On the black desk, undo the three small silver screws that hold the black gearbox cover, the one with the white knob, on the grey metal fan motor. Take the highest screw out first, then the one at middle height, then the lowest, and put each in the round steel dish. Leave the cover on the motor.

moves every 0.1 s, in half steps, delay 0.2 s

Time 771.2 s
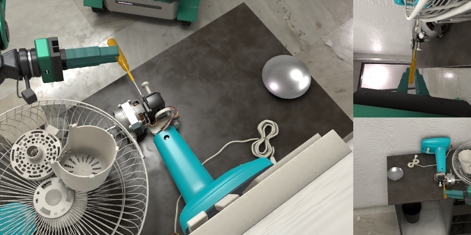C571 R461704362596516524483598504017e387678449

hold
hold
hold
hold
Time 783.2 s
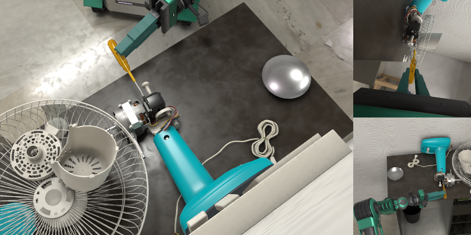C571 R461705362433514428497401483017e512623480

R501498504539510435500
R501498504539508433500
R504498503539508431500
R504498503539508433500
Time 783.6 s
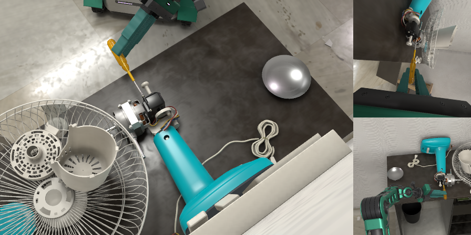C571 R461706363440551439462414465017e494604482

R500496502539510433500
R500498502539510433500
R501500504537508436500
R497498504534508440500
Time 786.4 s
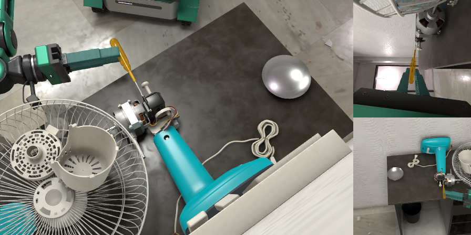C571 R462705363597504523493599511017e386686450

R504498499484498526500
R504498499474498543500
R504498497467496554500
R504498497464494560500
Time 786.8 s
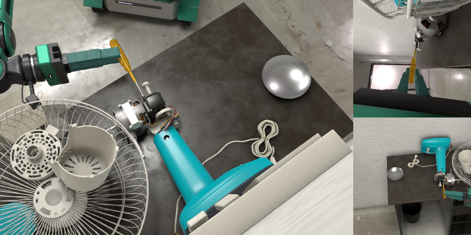C571 R462706362596514525485599506017e388681448

R504498497462494562500
R505498495462492560500
R505498495462492562500
R505498495462492562500
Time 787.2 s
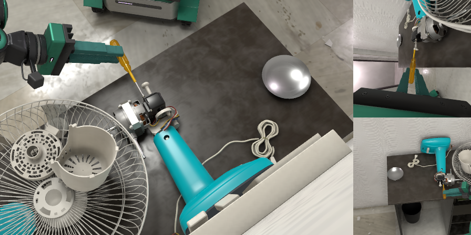C571 R462706362580556521447583482017e392649450

R505498495461492563500
R503498494462490562500e645392531
R503496494462490562500e653414536
R503496494462490560500e651438536
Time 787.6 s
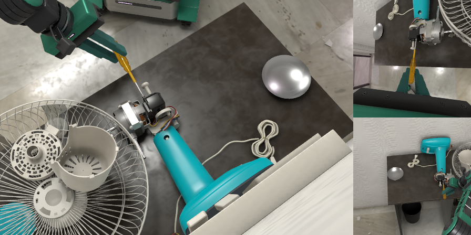C571 R462706362547588506420545460017e413615458

R503494494462490558500e641460533
R503496496462488560500e637478530
R503496496462488560500e634496526
R504494497462488562500e633512520
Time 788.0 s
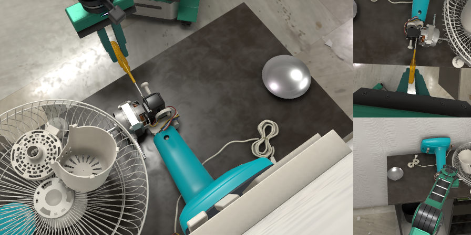C571 R462707362506598483413497450017e443595470

R504492497464486562500e624530510
R504494497464486562500
R504494497462486562500
R504496497464486562500
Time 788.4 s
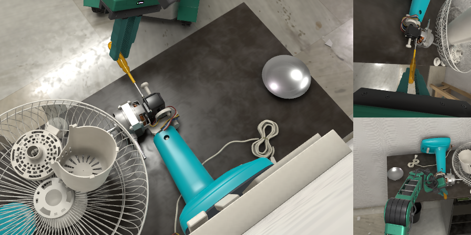C571 R461706362462581456433443453017e476595480

R506494499464488562500e631606485
R506494499464488562500e629628483
R506494499466488562500
R506496497471488553500
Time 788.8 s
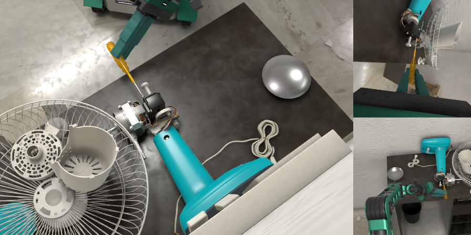C571 R461706361440550437463413467017e495605481

R506496497479492538500
R506496497489494521500
hold
hold
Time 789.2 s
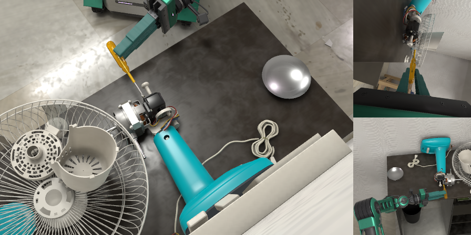C571 R461706361432509427501401487017e516631479

hold
R504498503500498502500
R501498506500502500500
R499498508508502489500
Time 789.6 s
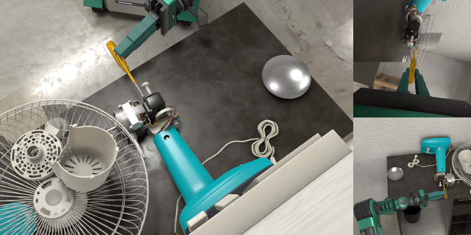C571 R461705361432508427502401487017e516631479

R497498508516504474500
R497498506526506455500
R499500504536510440500
R499496504539510433500
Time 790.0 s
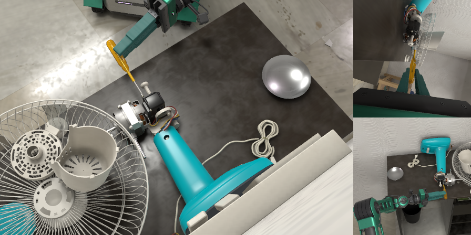C571 R460706362432521430490403480017e508618481

R504498503539508431500
R504498503539508431500
R504496503539508433500
R501498504539508435500
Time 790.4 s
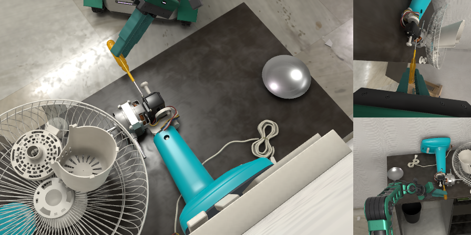C571 R460706362446563444451422460017e488599482

R500496502537510434500
R500498502537510436500
R499498504536508438500
R499500504534508440500
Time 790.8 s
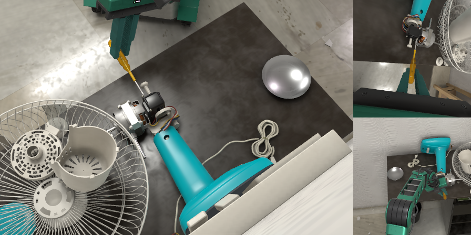C571 R461706363480593469421466449017e461592477

R497500504534508440500
R498502502534510438500
R498500502535510436500
R497500504537510434500
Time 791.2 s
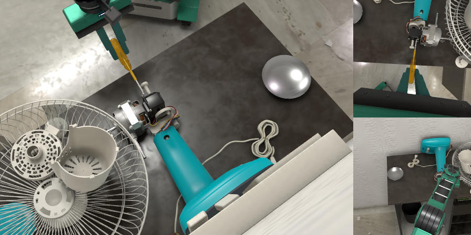C571 R462706363520598494414515451017e433600466

R497500504537510434500
R497500504537510436500
R497500504539510435500
R499500506539510435500
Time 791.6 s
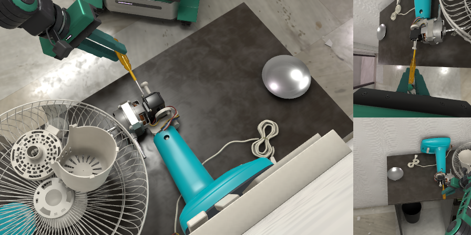C571 R462705363564575516431566469017e398635452

R499502506539510433500
R501502508539510433500
R501504508534508444500
R501502508526506457500
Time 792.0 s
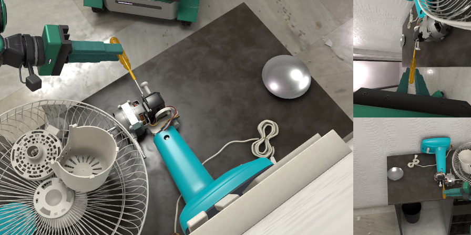C571 R462705363591533525468594495017e388671448

R503502506516504474500
hold
hold
hold
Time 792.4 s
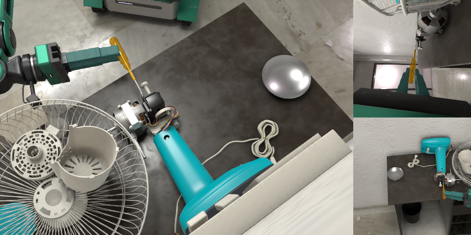C571 R462705363597505525493599510017e387685449

R499496504
hold
R499496504
R502498502
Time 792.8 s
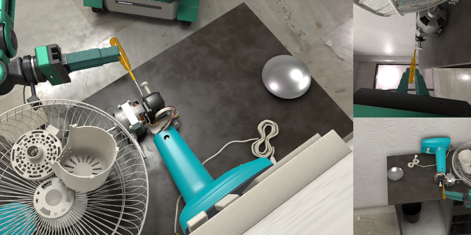C571 R462705363597504525493599511017e387686449

R504498501
R506498499500500502500
R504498501492500513500
R504498501484498526500
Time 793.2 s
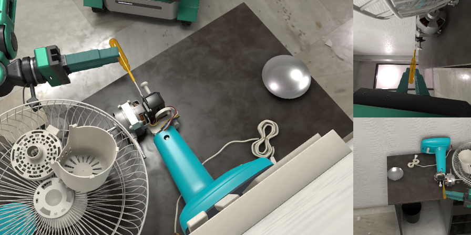C571 R462705362597504526493599511017e390686447

R502496500476496543500
R504498501467494554500
R502498498462494560500
R502498498462494562500
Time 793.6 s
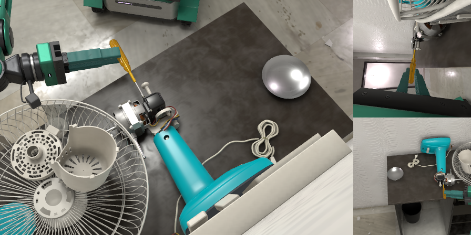C571 R462706362593523528476597501017e391675446

R503498496462492560500
R503498496460492561500
R503498496460492561500
R504498497462492562500
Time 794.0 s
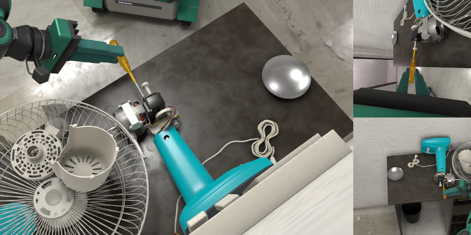C571 R462706362572566521439575476017e397642450

R503498496462490562500
R503498496460490561500e654410539
R503496496462490560500e648436538
R503494496462488560500
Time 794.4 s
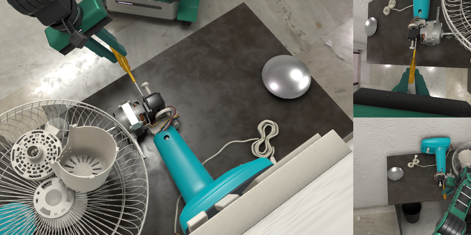C571 R461706362531595500415528455017e429604463

R501496496462488560500
R503496496464488558500
R503494496464488560500
R503494496464488560500
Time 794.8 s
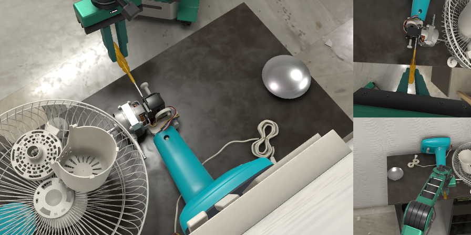C571 R461707362495598479416484449017e452594473

R504494499464488562500
R504496499464486562500
R504496499464486562500
R504496499463488564500
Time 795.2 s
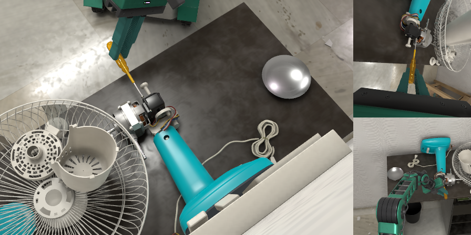C571 R461706361454575452440434455017e485597482

R504496499464488562500
R504496499466488560500
R504496499471490553500
R504496499479492540500
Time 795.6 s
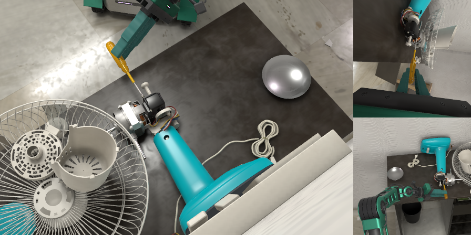C571 R460706361436539434473408471017e504612482

R504496499489494525500
hold
hold
R502498502500498500500
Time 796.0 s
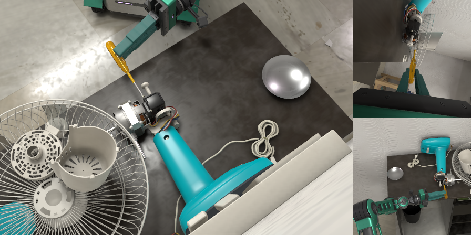C571 R460705361432507427503401487017e518633481

R499498508500500498500
R499498508508502487500
R499498508518504474500
R497498506526508455500
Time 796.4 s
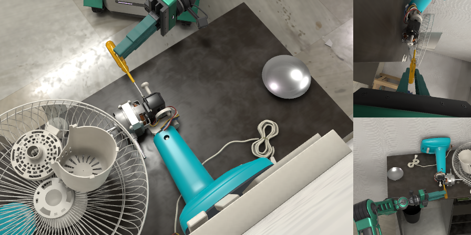C571 R460706362431509428502401486017e517630481

R497500504534510440500
R500498502539510433500
R504498503541510433500
R503498504541510433500
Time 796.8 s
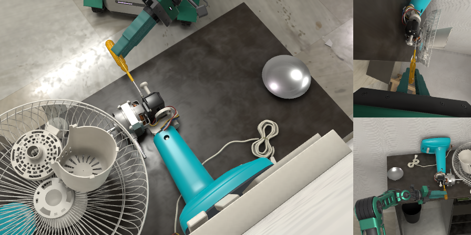C571 R460706362437546437467411468017e497605483

R504496503539508433500
R504498503537508434500
R500498502537508436500
R499498504534508440500
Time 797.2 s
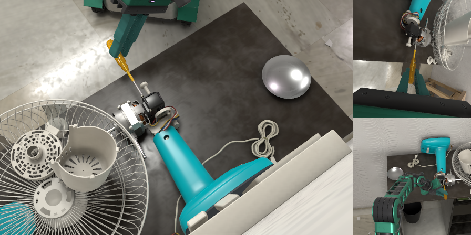C571 R461706362460581457434442452017e476594481

R499498504534508440500
R499500504534510442500
R498502502534510442500
R500500502532508442500
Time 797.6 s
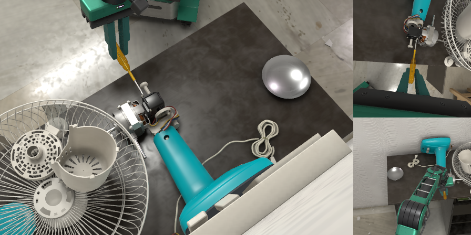C571 R461706363503599485415495448017e443596469

R497502504534510438500
R499500504537510436500
R497500504537510434500
R496500503539510433500
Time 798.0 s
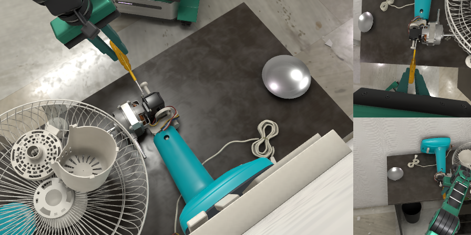C571 R462706363537593504417535457017e420609460

R497500504539510433500
R499500506539510435500
R499502508539512433500
R501502508539512433500
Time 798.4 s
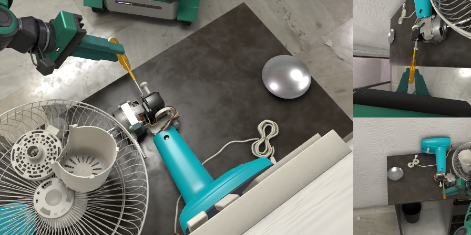C571 R462705363574563522441577477017e396643450

R501504508536508440500
R501502508528506453500
R503502508518504472500
hold
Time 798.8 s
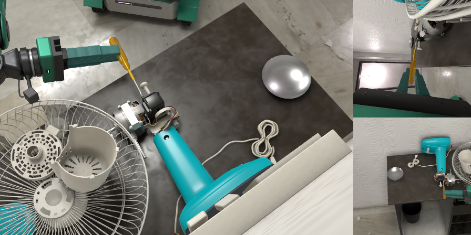C571 R461704363595518527481598504017e389677448

R505498507
hold
hold
hold
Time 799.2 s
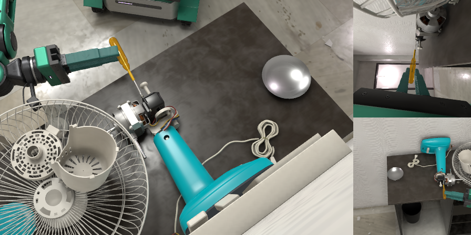C571 R461705363597504526493599512017e388686448

R501498506
R499498504498500498500
hold
R502496502
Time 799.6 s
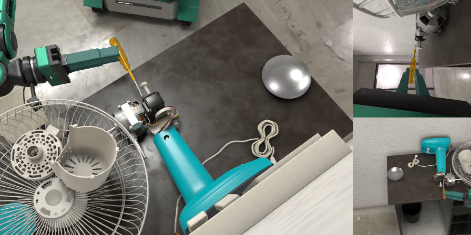C571 R461705363596504526493599512017e389686448

R504496503500500500500
R506498501498500502500
R504496501492500511500
R504496501484498526500
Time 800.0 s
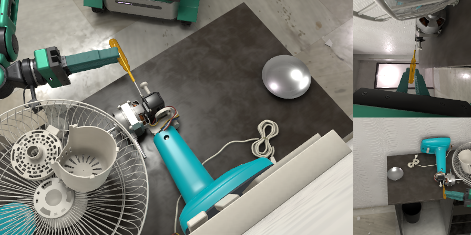C571 R461705362596503527493599511017e393686446

R504496501474498543500
R504498501467496554500
R502496498462494560500
R503498496460492559500
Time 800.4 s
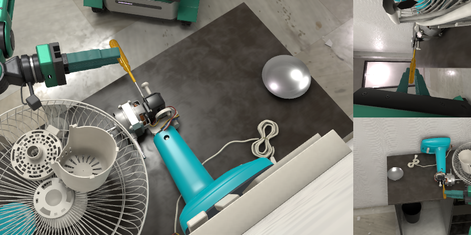C571 R462706362593523529476597501017e393676446

R503498496460494561500
R503498496460494559500
R503498496460492561500
R503498496462492560500
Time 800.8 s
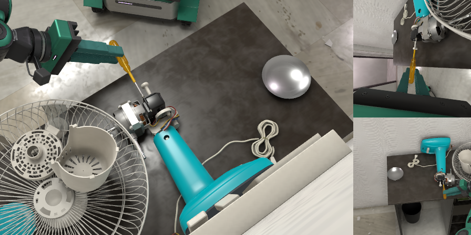C571 R461706362568571520435571472017e402634451

R503498496462492562500
R503496496460490561500e656406539
R501496494462490560500e648434540
R501496496462490558500
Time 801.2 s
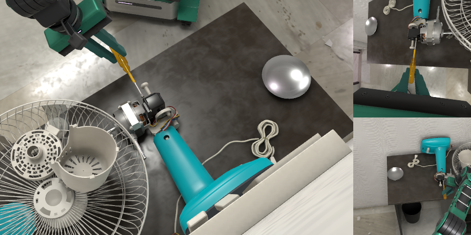C571 R461707362531595501415528455017e429604462

R501496496462488556500
R503494496464488558500
R503494496464490558500
R504494497464490560500
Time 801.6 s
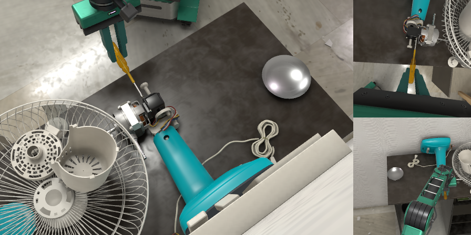C571 R461707362496598480416486448017e451594472

R504494497464488562500
R504494497462488562500
R504496497462488562500
R504494499464488562500
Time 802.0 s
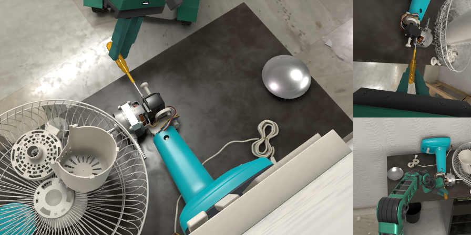C571 R460706361459580456434441453017e478595481

R504496499463488564500
R503494496463488564500
R504496499469490554500
R504496499476492543500
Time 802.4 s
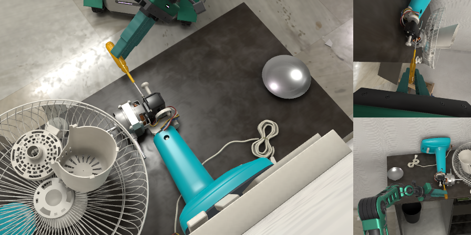C571 R460706361436542436471409470017e503611483

R504496499486494528500
hold
hold
hold
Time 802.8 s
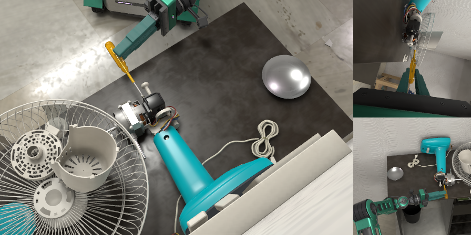C571 R460705361431507428503401488017e519634481

hold
R503498504500500502500
R501498508500502500500
R501498508508504487500
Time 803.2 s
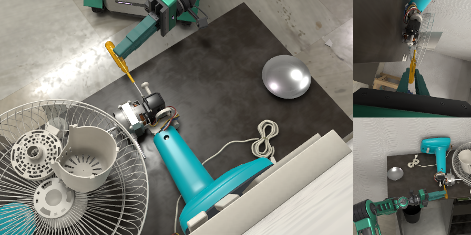C571 R460705361431507428503401487017e519634481

R499498508516504472500
R497498506526506455500
R497498504536508442500
R500496502539510433500
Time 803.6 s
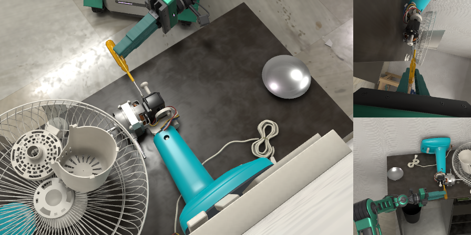C571 R460706362431521431490403480017e511620482

R504500503539510433500
R501498504539510433500
R501496504539508431500
R502496502539508433500
